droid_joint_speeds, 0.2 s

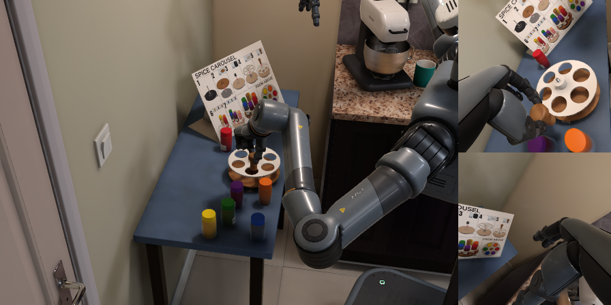R joints 114 75 -76 92 -99 112 -97, 531 -221 423, 0 0 -100, 64 -76 0, 96, tips 17 -13 122, 29 106 123, 6 107 125, -18 107 121. L joints 28 64 -27 133 58 -73 30, 517 160 150, -1 0 -100, -86 51 0, 11, tips 15 -27 123, 25 -65 124, 6 -45 63, -14 -42 56. Torso joints 493. Camera -61 1255 1059, 41 -69 -59, -86 -51 -1

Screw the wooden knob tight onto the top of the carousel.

[0.00, 0.00, 0.00, 0.00, 0.00, 0.00, 0.00, 0.00, 0.000, 0.000, 0.000, 0.000, 0.000, 0.000, 0.000, 0.000, 0.000, 0.000, 0.000, 0.000, 0.58, -0.53, -0.64, -0.10, -0.97, -0.80, 1.50, 1.00, 0.000, 0.000, 0.000, 0.000, 0.000, 0.000, 0.000, 0.000, 0.000, 0.000, 0.000, 0.000, 0.000]
